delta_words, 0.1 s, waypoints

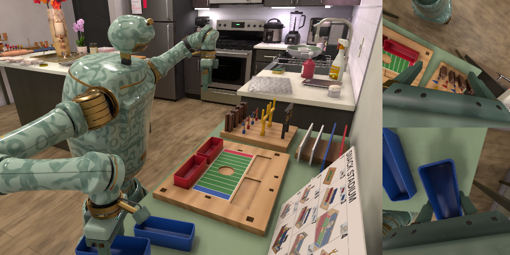R -175 494 420, 0 100 -1, -14 -1 -99, 57. L 72 313 1166, 0 100 0, 21 0 98, 110. Base. Camera 566, 0 41 91, 100 0 0

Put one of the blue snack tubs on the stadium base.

R right 51 up 30 away 39 ccw 10 close 2 L down 1 B500500500
